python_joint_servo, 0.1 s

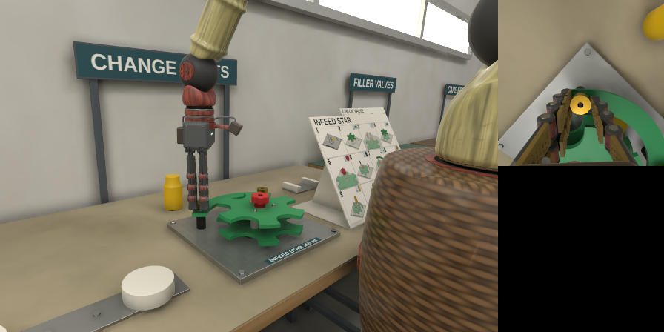R joints 2 19 41 92 0 28 -23, 556 -20 904, 0 0 -100, 35 -94 0, 27. Torso joints 310. Base. Camera 182 525 1140, 41 -88 -23, -90 -43 2
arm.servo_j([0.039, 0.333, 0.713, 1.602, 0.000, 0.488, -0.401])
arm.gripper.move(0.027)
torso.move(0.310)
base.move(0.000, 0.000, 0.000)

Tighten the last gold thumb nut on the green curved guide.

arm.servo_j([0.038, 0.333, 0.711, 1.602, -0.002, 0.489, 0.109])
arm.gripper.move(0.019)
